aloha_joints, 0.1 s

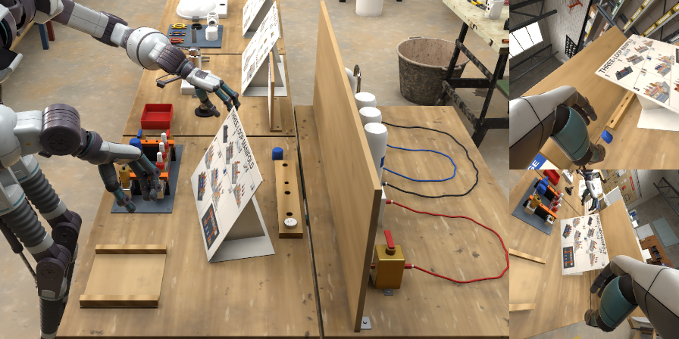R joints 107 108 -95 120 98 -47 -56, 490 -582 336, 38 -30 -88, 57 82 -3, 36, tips 21 30 153, 30 86 155, 5 87 155. L joints 44 52 -51 122 14 -44 36, 664 128 178, 47 -8 -88, -74 51 -45, 53, tips 21 -21 153, 30 -95 154, 6 -95 155. Torso joints 542. Base. Camera 731 -1712 1185, 2 83 -56, 100 -2 1
[0.773, 0.905, -0.890, 2.122, 0.246, -0.770, 0.636, 0.45, 0.021, -0.021, 0.153, 0.030, -0.095, 0.154, 0.006, -0.095, 0.155, 1.874, 1.878, -1.652, 2.088, 1.704, -0.822, -0.985, 0.30, 0.021, 0.030, 0.153, 0.030, 0.086, 0.155, 0.005, 0.087, 0.155, 0.542, 0.000, 0.000, 0.000]

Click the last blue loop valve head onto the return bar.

[0.683, 0.782, -0.781, 2.055, 0.100, -0.856, 0.817, 0.45, 0.021, -0.021, 0.153, 0.030, -0.094, 0.154, 0.006, -0.095, 0.155, 1.873, 1.877, -1.653, 2.087, 1.703, -0.822, -0.985, 0.30, 0.021, 0.030, 0.153, 0.030, 0.086, 0.155, 0.005, 0.086, 0.155, 0.542, 0.000, 0.000, 0.000]
